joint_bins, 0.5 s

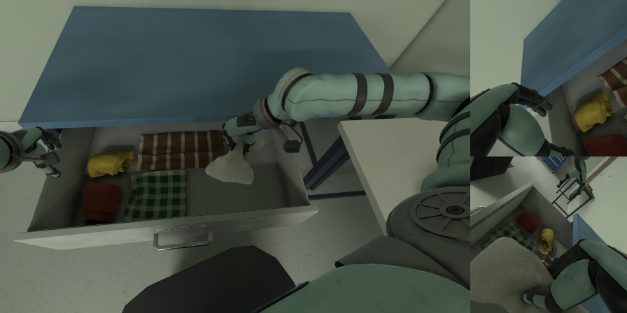R joints 50 80 -51 133 88 -52 17, 400 -172 858, 1 3 -100, 47 88 3, 9, tips 22 16 105, 18 39 105, 4 37 105. L joints 72 71 -68 126 70 -86 104, 499 197 873, 0 0 -100, -100 1 0, 58, tips 12 -4 104, 18 -75 106, 4 -75 105. Torso joints 192. Base. Head -24 50. Camera 159 -32 1294, 43 -26 -86, -40 -91 8

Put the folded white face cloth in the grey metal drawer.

113 93 113 110 108 141 89 0 128 128 128 128 128 128 128 128 128 128 128 128 128 128 128 128 184 128 128 128 128 128 128 128 128 128 128 128 128 128 128 128
